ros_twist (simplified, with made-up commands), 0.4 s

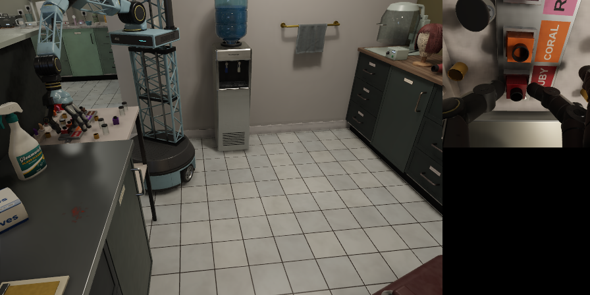R 916 233 905, 14 14 -98, -52 85 5, 31, tips 0 -28 175, 30 95 177, 0 25 178, -30 94 176. Base. Camera 1719 1396 1486, -78 -37 -50, -41 91 -2

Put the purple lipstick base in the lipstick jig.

twist: {linear: {x: -0.002, y: 0.000, z: 0.036}, angular: {x: 0.00, y: 0.00, z: 0.00}}
gripper: {position: 0.035}
thumb: {thumb_x: 0.000, thumb_y: 0.000, thumb_z: 0.000}
index: {index_x: 0.000, index_y: 0.060, index_z: -0.036}
middle: {middle_x: 0.000, middle_y: 0.000, middle_z: 0.000}
ring: {ring_x: 0.000, ring_y: 0.060, ring_z: -0.034}
cmd_vel: {linear: {x: 0.000, y: 0.000}, angular: {z: 0.000}}
